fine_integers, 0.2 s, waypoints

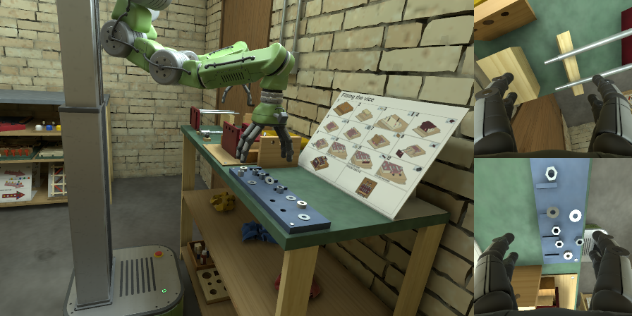R 383 -432 930, 0 1 -100, -100 1 0, 125, tips 18 -70 147, 18 71 147, -18 71 147, -18 -71 147. L 559 315 997, 0 0 -100, -94 34 0, 125, tips 18 71 147, 18 -71 147, -18 -71 147, -18 71 147. Base. Camera 30 -1132 1153, 34 89 -29, 94 -34 8
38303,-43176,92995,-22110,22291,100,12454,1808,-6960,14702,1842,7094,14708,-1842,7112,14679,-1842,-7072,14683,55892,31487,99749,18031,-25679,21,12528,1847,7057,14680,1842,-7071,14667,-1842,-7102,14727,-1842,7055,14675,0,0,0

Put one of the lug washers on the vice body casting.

38247,-43324,92935,-22099,22086,292,10475,1807,-6041,14690,1842,5994,14708,-1842,5912,14679,-1842,-5972,14683,55897,31478,99750,18031,-25678,19,10460,1847,5957,14680,1842,-5871,14667,-1842,-6152,14701,-1842,5855,14675,0,-5,0
